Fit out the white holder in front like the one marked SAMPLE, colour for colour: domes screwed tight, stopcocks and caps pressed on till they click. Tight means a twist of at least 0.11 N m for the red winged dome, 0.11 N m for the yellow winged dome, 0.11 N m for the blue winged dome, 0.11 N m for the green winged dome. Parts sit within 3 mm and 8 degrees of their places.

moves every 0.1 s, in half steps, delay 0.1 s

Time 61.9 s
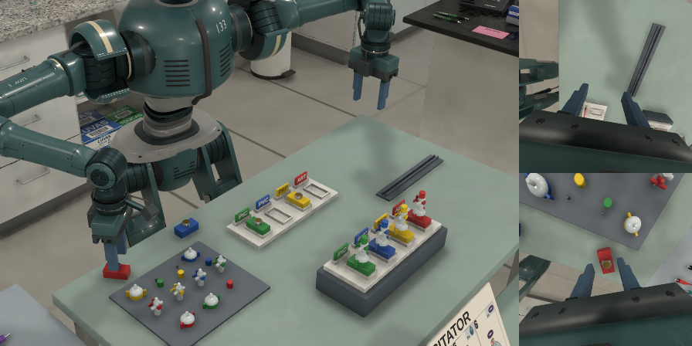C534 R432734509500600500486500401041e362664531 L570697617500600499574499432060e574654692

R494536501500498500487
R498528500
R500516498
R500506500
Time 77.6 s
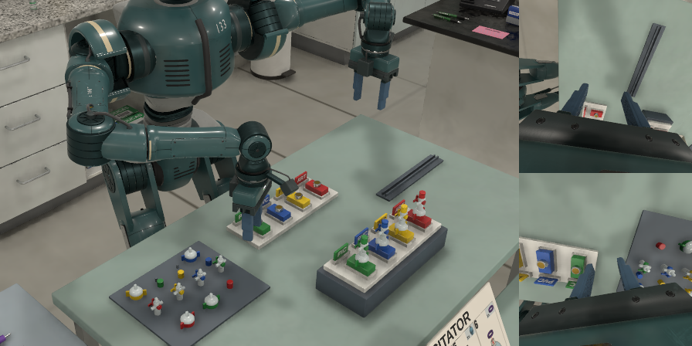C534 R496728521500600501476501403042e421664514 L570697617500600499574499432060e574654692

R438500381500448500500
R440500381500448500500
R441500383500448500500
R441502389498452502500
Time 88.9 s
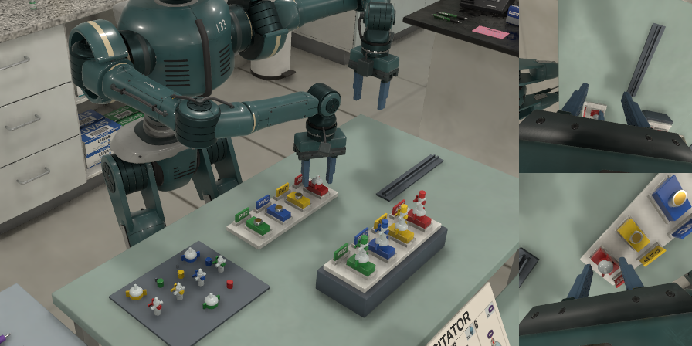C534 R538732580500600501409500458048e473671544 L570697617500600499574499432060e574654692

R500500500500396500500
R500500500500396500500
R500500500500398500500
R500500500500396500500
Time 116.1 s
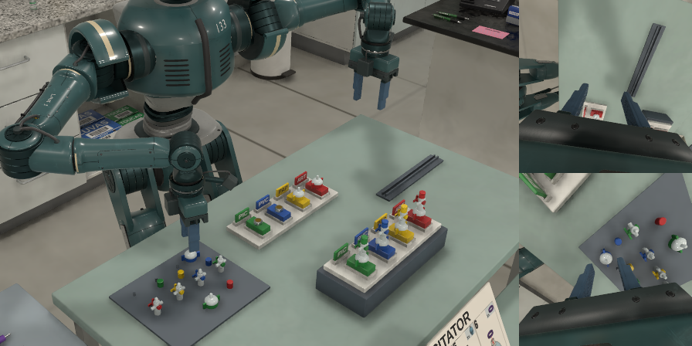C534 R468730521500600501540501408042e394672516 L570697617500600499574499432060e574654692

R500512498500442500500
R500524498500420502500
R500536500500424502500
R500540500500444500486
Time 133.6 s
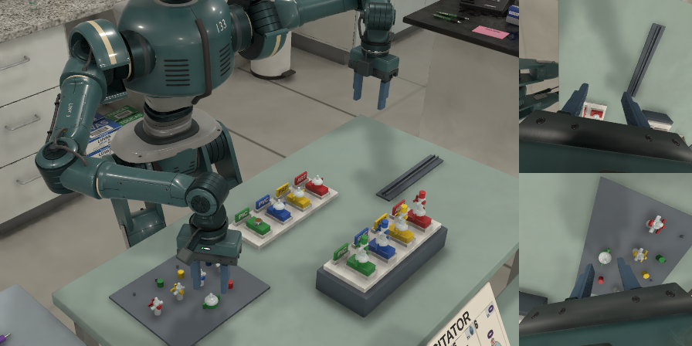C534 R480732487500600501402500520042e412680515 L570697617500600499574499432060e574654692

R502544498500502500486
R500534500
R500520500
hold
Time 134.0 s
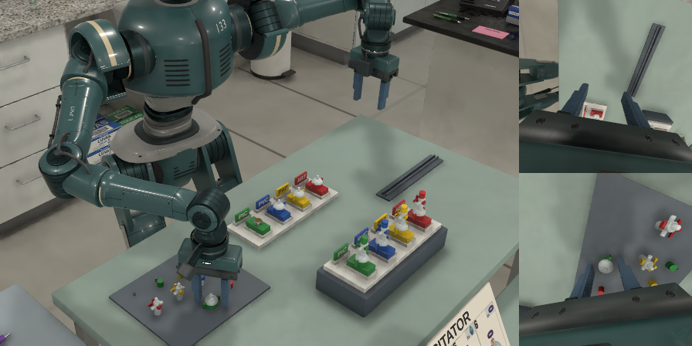C534 R481739486500600501402500521042e413683516 L570697617500600499574499432060e574654692

hold
R500500500500500500489
hold
R500500500500500500497
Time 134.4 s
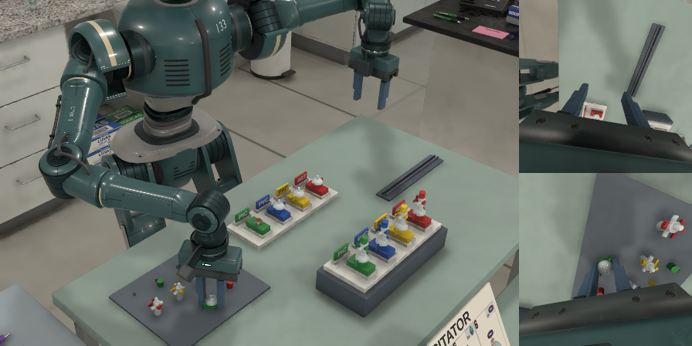C534 R481740487500600501402500521025e413683516 L570697617500600499574499432060e574654692

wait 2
R500482502500494500490
R503462508500486500500
R508438521500466500500
R513430535500446500500
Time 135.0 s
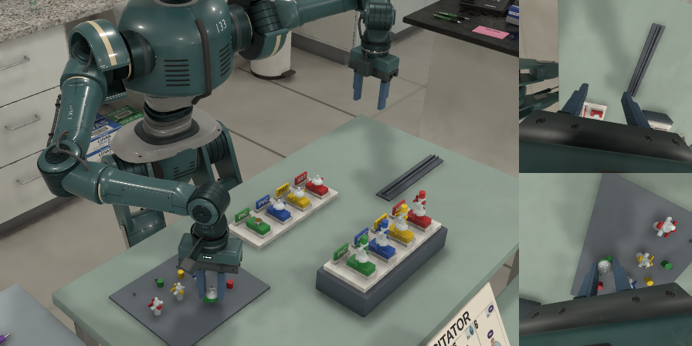C534 R481733489500600501400500509025e412680515 L570697617500600499574499432060e574654692

R516448543500430500500
R517478549500420500500
R519498552500414500500
R521500552500414500500
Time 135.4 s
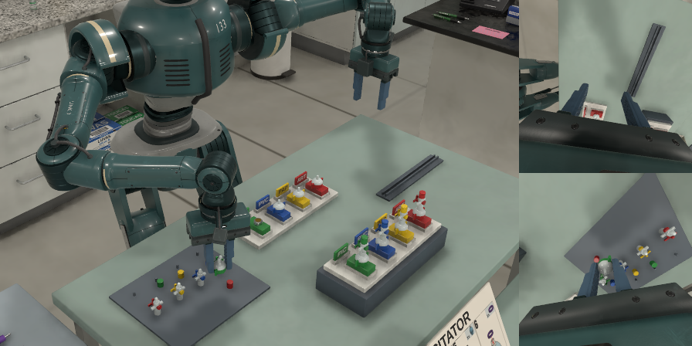C534 R485726499500600500411500454025e413677515 L570697617500600499574499432060e574654692

R521500552500414500500
R521500552500414500500
R519500550502416500500
R519500552502416500500
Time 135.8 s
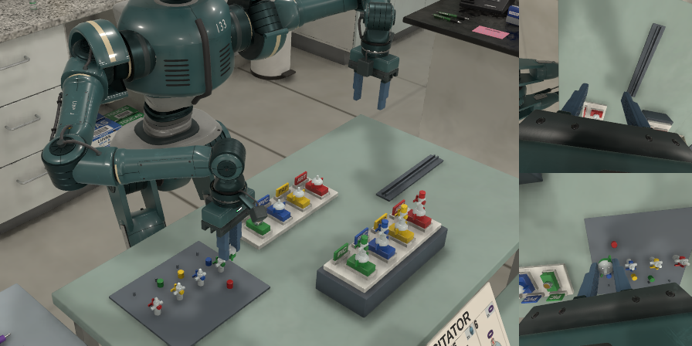C534 R490726510500600501456501410025e416677515 L570697617500600499574499432060e574654692

R519500552500416500500
R521500550500414500500
R521500550500414500500
R519500552500416500500
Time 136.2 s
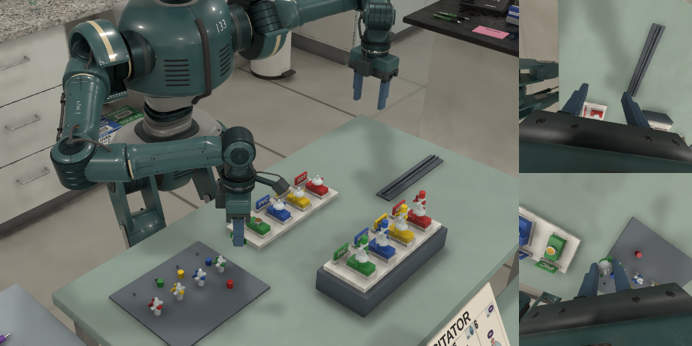C534 R494726521500600501517501401025e420677515 L570697617500600499574499432060e574654692

R519500552500416500500
R521500552500414500500
R521500550500414500500
R519500552500414500500
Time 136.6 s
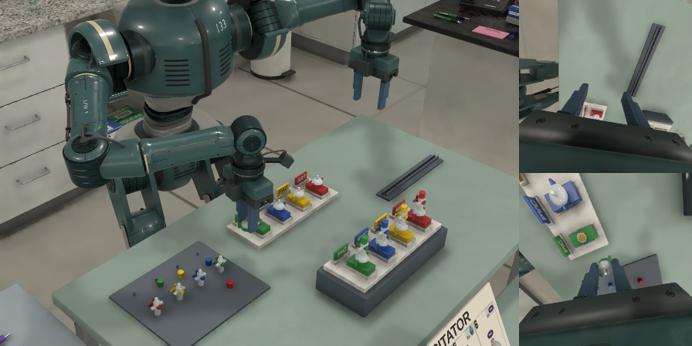C534 R499726532500600501572500430025e426676516 L570697617500600499574499432060e574654692

R519500550500416500500
R518500546500424500500
R516502539500438500500
R510504525500456500500
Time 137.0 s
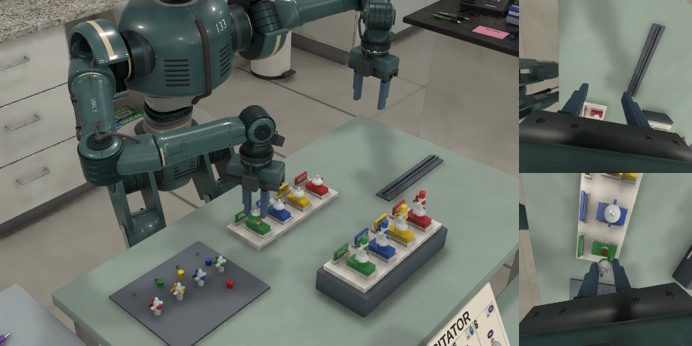C534 R502726541500600501597500474025e431676517 L570697617500600499574499432060e574654692

R505508512500478500500
R500512504500492500500
R500512502
R500510500
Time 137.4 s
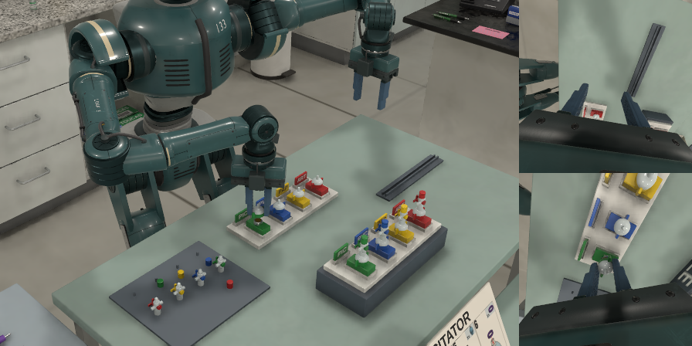C534 R503728543500600501599500489025e433677518 L570697617500600499574499432060e574654692

hold
hold
hold
R500508500
R500514500500498500500
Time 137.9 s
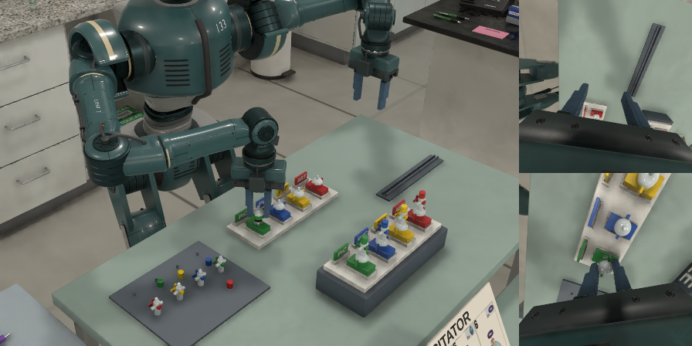C534 R503729543500600501599500489025e433677518 L570697617500600499574499432060e574654692

R500516500
R500514500
R500510500
R500506500500504500500
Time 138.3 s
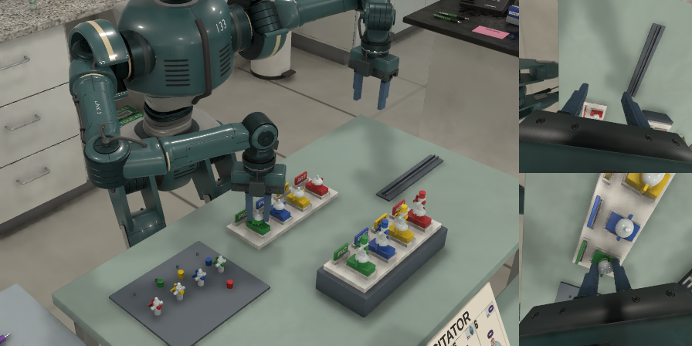C534 R503732543500600501599500490025e433678518 L570697617500600499574499432060e574654692

R500502500502528500500
R500502500502556500500
R500502500500582500500
R500502500500598500500
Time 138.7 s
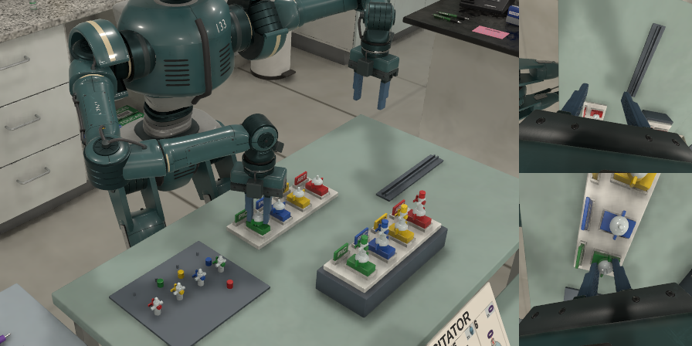C534 R503732543500600501595500470025e433679518 L570697617500600499574499432060e574654692

R500502500500604500500
R500502500500606500500
R500502500500608500500
R500502500500608498500
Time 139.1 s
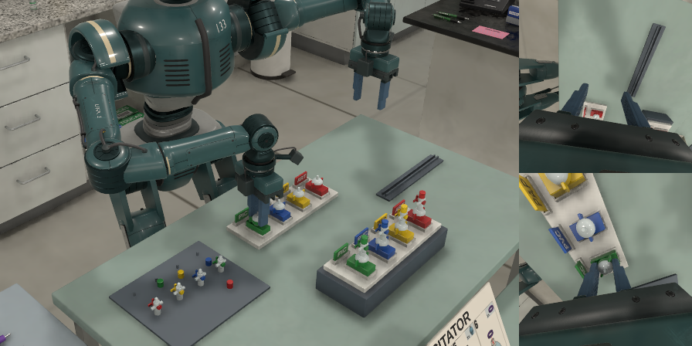C534 R503732543500600501550501414025e433682519 L570697617500600499574499432060e574654692

R500502500500606498500
R500502500500608500500
R500502500502608500500
R500502500500608500500
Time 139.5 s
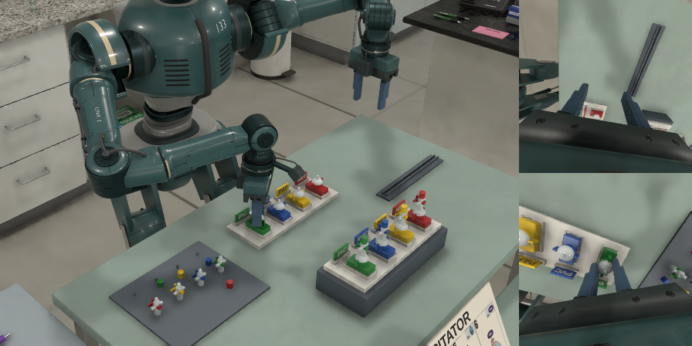C534 R503732543500600501465501406025e433686520 L570697617500600499574499432060e574654692

R500502500500606500500
R500502500500606500500e500504502
R500502500500608498500
R500502500500608500500
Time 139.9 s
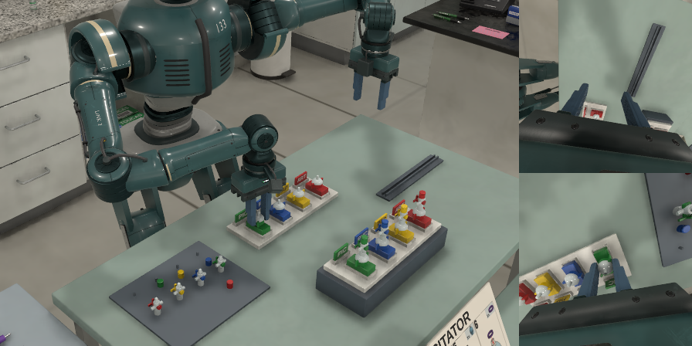C534 R503732543500600501409500458025e433688521 L570697617500600499574499432060e574654692

R500502500500606500500e500500500
R500502500500606500500e500490496
R500502500500608500500
R500502500500604500500
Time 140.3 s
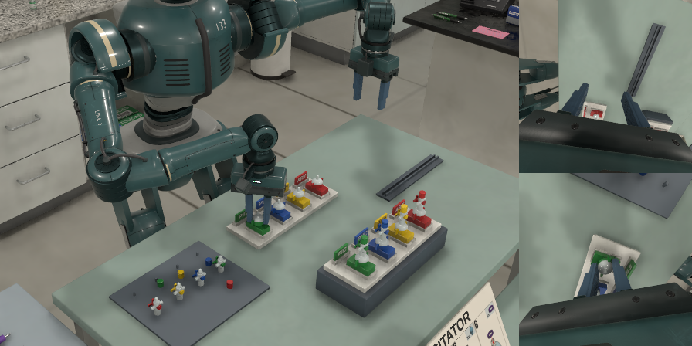C534 R503733543500600501406500534025e433688521 L570697617500600499574499432060e574654692

R500502500500588500500
R500502500500566500500
R500502500500538500500
hold
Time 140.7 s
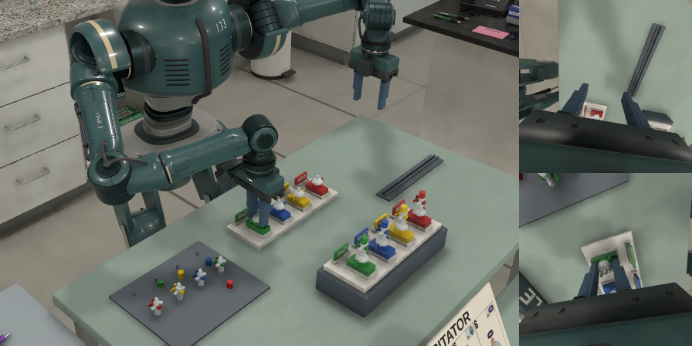C534 R503733543500600501440499580025e433691522 L570697617500600499574499432060e574654692

hold
hold
R500502500500500500523
hold
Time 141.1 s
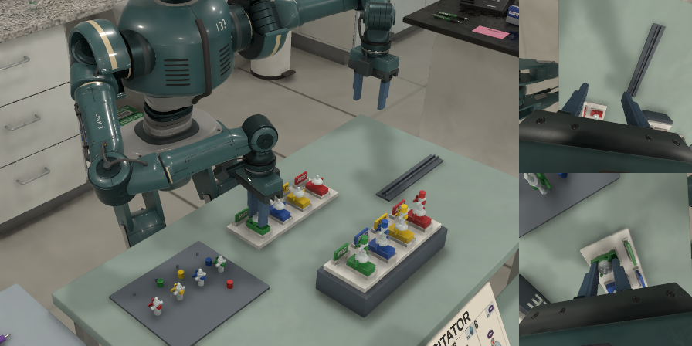C534 R503733543500600501443499582028e433691522 L570697617500600499574499432060e574654692

hold
hold
hold
hold
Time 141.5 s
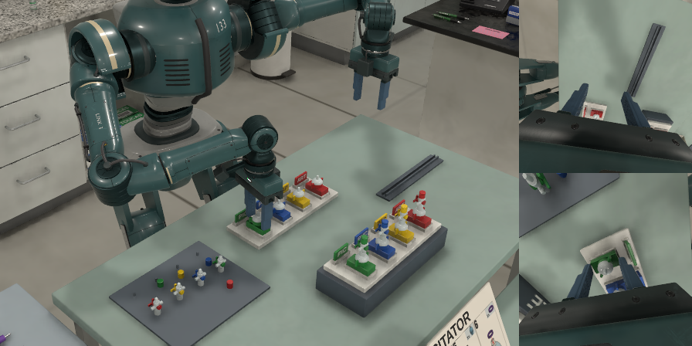C534 R503733543500600501443499582048e433691522 L570697617500600499574499432060e574654692

R500498500500484500500
R500498500500458500500
R500498500500430500500
R500498500500408500500
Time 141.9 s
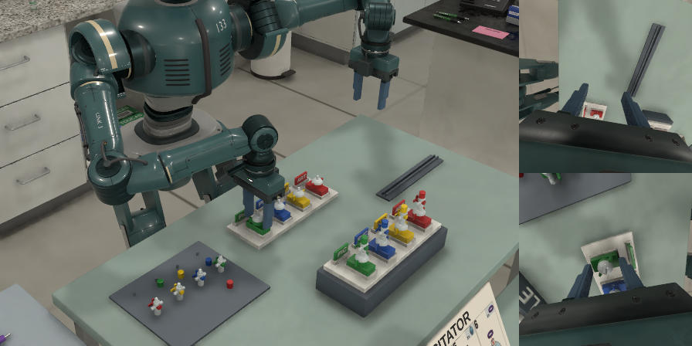C534 R503733543500600501422499563048e433690522 L570697617500600499574499432060e574654692

R500498500500396500500
R500500500500392500500
R500500500500390500500
R500500500500390500500
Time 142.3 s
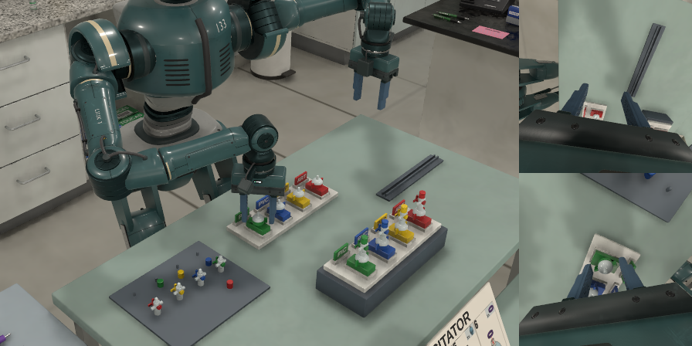C534 R503733543500600501401500489048e433686520 L570697617500600499574499432060e574654692

R500500500500390500500
R500500500500390500500
R500500500500392500500
R500500500500390500500
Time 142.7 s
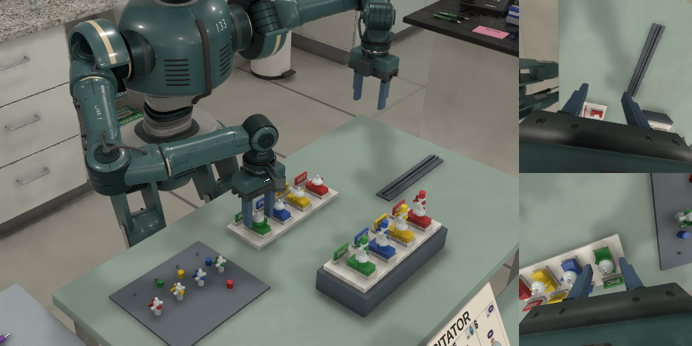C534 R503732543500600501431500428048e433683519 L570697617500600499574499432060e574654692

R500500500500390500500
R500500500500390500500
R500500500500392500500
R500500500500390500500
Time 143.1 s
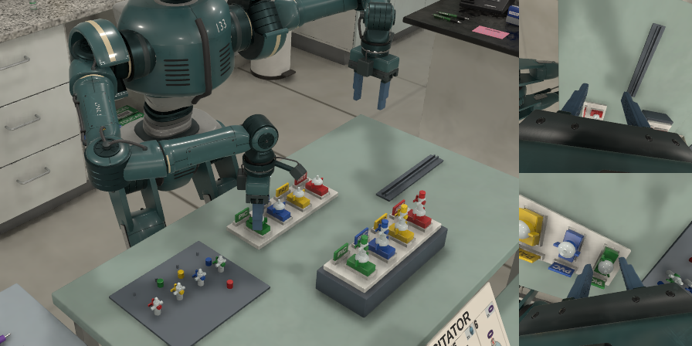C534 R503733543500600501513501401048e433679518 L570697617500600499574499432060e574654692

R500500500500390500500
R500500500500390500500
R500500500500392500500
R500500500500392500500
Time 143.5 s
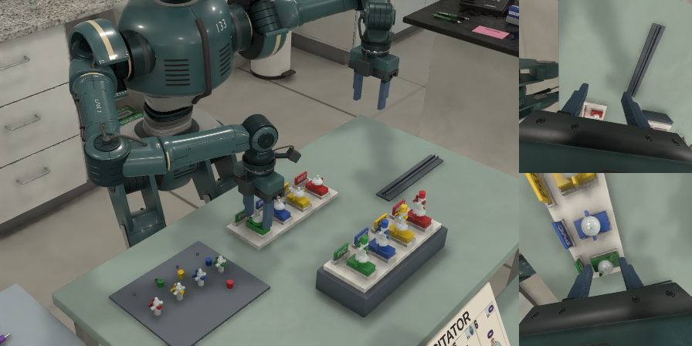C534 R503733543500600501581501441048e433676518 L570697617500600499574499432060e574654692

R500500500500392500500
R500500500500390500500
R500500500500390500500
R500500500500390502500
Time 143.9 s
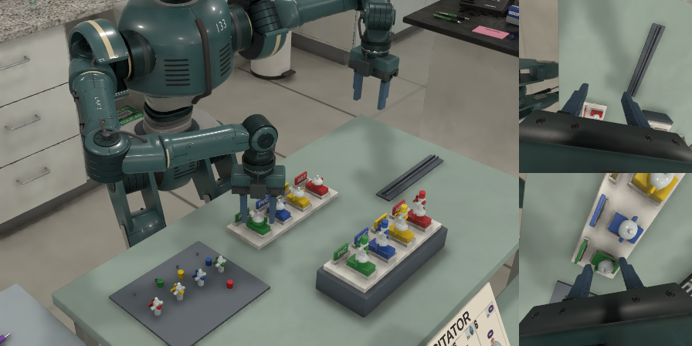C534 R503733543500600501599500517048e433674517 L570697617500600499574499432060e574654692

R500500500500390502500
R502498500500392500500
R500500500500392500500
R500500500500390500500
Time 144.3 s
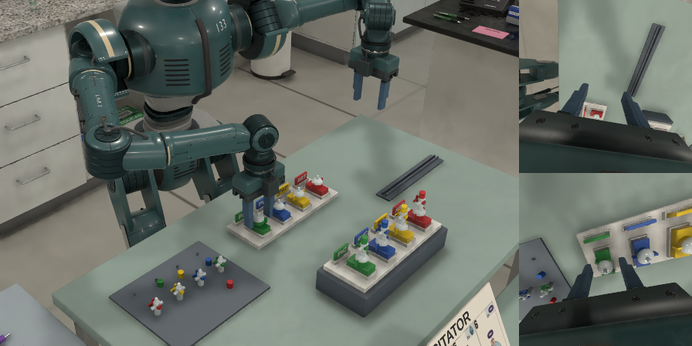C534 R503732543500600501557499582048e433672517 L570697617500600499574499432060e574654692

R500500500500400500500
R500500500500420500500
R500500500500448500476
R500500500500476500500
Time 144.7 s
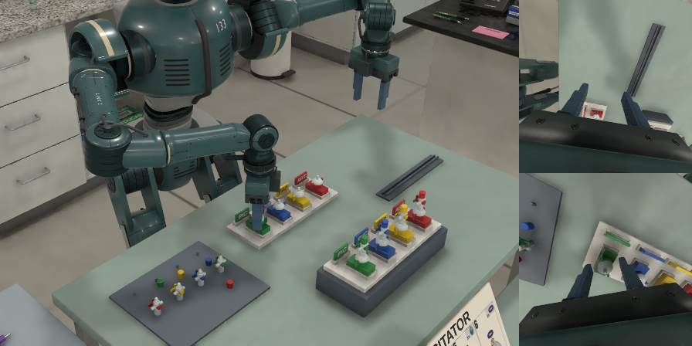C534 R503732543500600501502499600046e433671517 L570697617500600499574499432060e574654692

hold
hold
hold
hold
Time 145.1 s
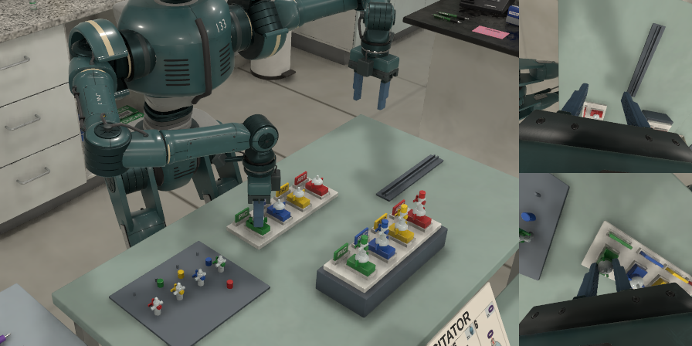C534 R503732543500600501499499600025e433671517 L570697617500600499574499432060e574654692

hold
R500500500500500500497
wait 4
R500502500500528500490
R500502500500558500490
R500502500500584500490
R500502500500598500500
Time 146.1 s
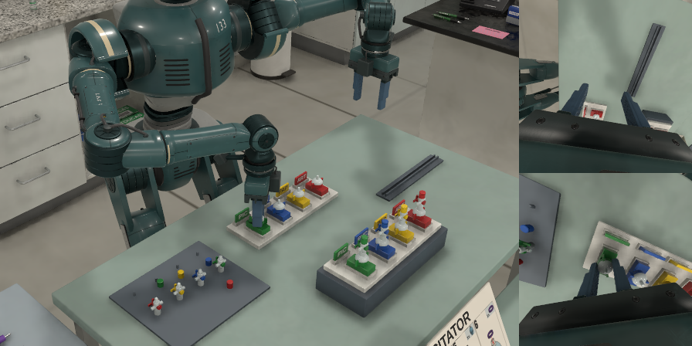C534 R503732543500600501526499596025e433672517 L570697617500600499574499432060e574654692

R500502502500604500500
R500502502500606500500
R500502502500606500500
R500502502500606500500
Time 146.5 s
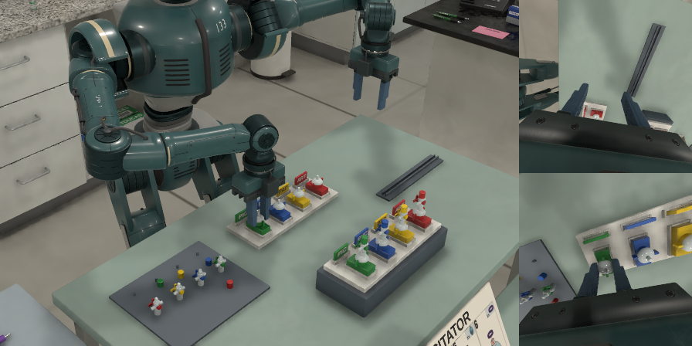C534 R503733543500600501586500552025e433674517 L570697617500600499574499432060e574654692

R500502502502606498500
R500502502502606498500
R500502500500608500500
R500502500500606500500
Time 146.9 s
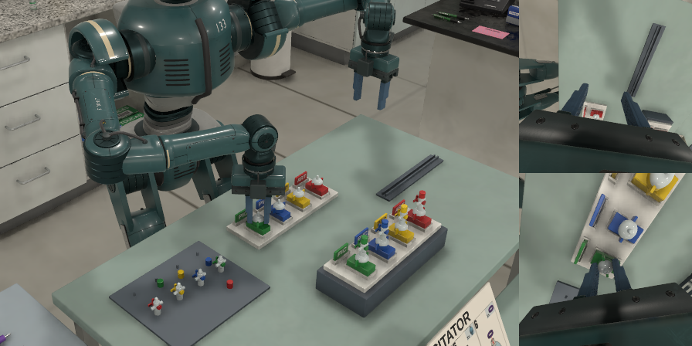C534 R503733543500600501597500477025e433676518 L570697617500600499574499432060e574654692

R500502500500606500500
R500502500500606498500
R500502500500606500500
R500502500500606500500
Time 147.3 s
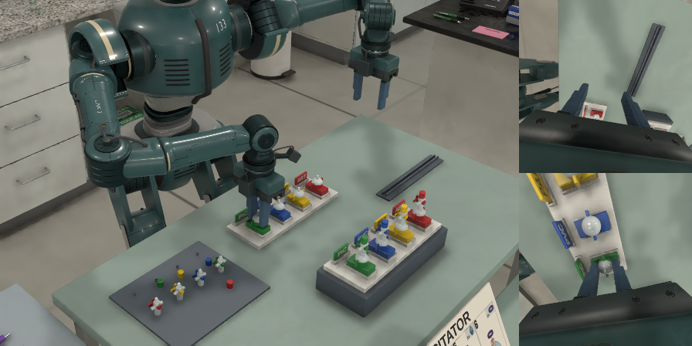C534 R503733543500600501553501415025e433679518 L570697617500600499574499432060e574654692

R500502500500606500500
R500502500500606498500
R500502500500606498500
R502502500500606500500
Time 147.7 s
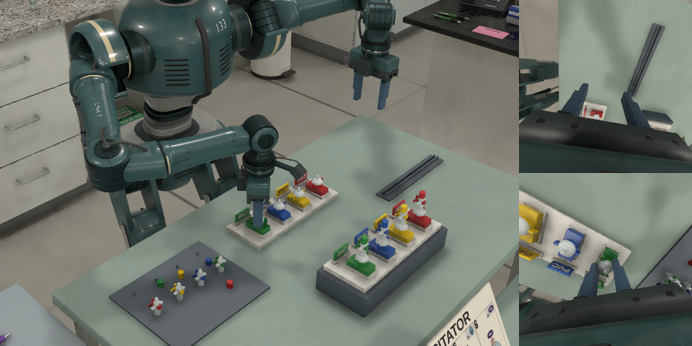C534 R503733543500600501478501402025e432682519 L570697617500600499574499432060e574654692

R502502500500606500500
R500502500500606498500
R500502500500606498500e498510502
R500502500500606500500
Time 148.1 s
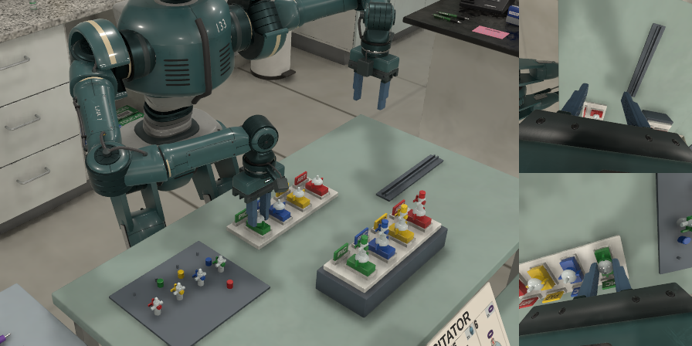C534 R503733543500600501416501446025e432685520 L570697617500600499574499432060e574654692

R500502500500606500500
R500502500500606500500
R500502500502606500500
R500502500502602500500
